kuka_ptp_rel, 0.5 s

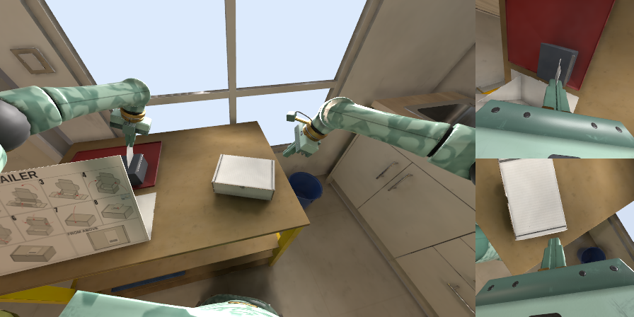R joints 91 34 -94 80 117 -70 -27, 580 -123 970, 14 40 -91, 99 -4 14, 0. L joints 101 43 -112 63 116 -113 74, 552 467 986, -15 45 -88, 25 -85 -47, 0. Torso joints 350. Base. Camera 142 9 1386, 68 8 -73, 11 -99 0

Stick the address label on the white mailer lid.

R: PTP_REL {A1 0.04, A2 0.05, A3 0.01, A4 0.05, A5 0.03, A6 -0.03, A7 0.01}
L: PTP_REL {A1 2.87, A2 2.41, A3 0.58, A4 13.46, A5 0.05, A6 2.36, A7 -2.03}
L: GRIP(0.0)
